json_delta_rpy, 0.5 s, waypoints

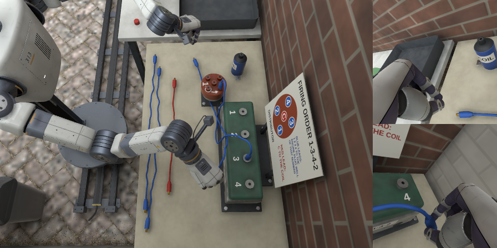R 724 -406 194, 13 -8 -99, 67 -72 15, 4, tips 15 33 124, 16 59 125, 7 45 62, -10 43 56, -22 42 51. L 666 136 196, 11 5 -99, -74 -67 -11, 0, tips 15 -40 124, 17 -51 125, 6 -44 73, -10 -40 65, -21 -39 59. Base. Camera 666 -543 1031, -3 36 -93, 100 0 -3

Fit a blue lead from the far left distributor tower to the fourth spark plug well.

{"right": {"position": {"x": 0.1, "y": -0.2, "z": -0.1}, "grip": 0.00, "thumb": {"thumb_x": 3.2, "thumb_y": 25.5, "thumb_z": -10.4}, "index": {"index_x": 5.0, "index_y": -25.3, "index_z": -11.8}, "middle": {"middle_x": 0.0, "middle_y": 0.0, "middle_z": -0.1}, "ring": {"ring_x": -0.1, "ring_y": 0.3, "ring_z": -0.2}, "little": {"little_x": 0.4, "little_y": 0.0, "little_z": 0.3}}, "left": {"position": {"x": 6.4, "y": 18.0, "z": -61.9}, "rotation": {"roll": 21.9, "pitch": 18.6, "yaw": -7.9}, "grip": 0.17, "thumb": {"thumb_x": -0.2, "thumb_y": 15.1, "thumb_z": 0.0}, "index": {"index_x": -2.5, "index_y": -18.6, "index_z": 0.1}, "middle": {"middle_x": 0.0, "middle_y": 0.0, "middle_z": 0.6}, "ring": {"ring_x": 0.0, "ring_y": 0.0, "ring_z": 1.4}, "little": {"little_x": 0.3, "little_y": 0.0, "little_z": 0.0}}, "base": {"forward": 0.0, "left": -0.1, "turn_left": 0.0}}
